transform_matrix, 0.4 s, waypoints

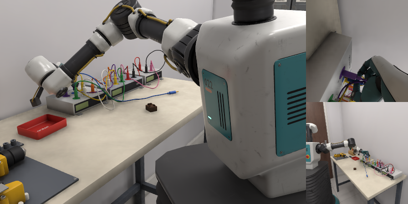R 307 -702 79, -81 -39 -44, 42 -91 2, 0, tips 17 35 106, 18 56 108, 7 45 62, -10 43 56, -22 42 51. Base. Camera 353 429 390, -28 -90 -33, -96 30 -1
matrix: 0.410 0.422 -0.808 0.307 0.168 -0.906 -0.388 -0.702 -0.896 0.024 -0.443 0.079; gripper: 0.000; thumb: 0.017 0.035 0.106; index: 0.018 0.056 0.108; middle: 0.007 0.045 0.062; ring: -0.010 0.043 0.056; little: -0.022 0.042 0.051
base: 0.000 0.000 0.000

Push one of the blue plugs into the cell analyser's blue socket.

matrix: 0.411 0.423 -0.808 0.306 0.160 -0.906 -0.392 -0.703 -0.897 0.032 -0.440 0.075; thumb: 0.022 0.063 0.086; index: 0.025 0.030 0.087; middle: 0.007 0.045 0.063; ring: -0.010 0.043 0.057; little: -0.021 0.041 0.051
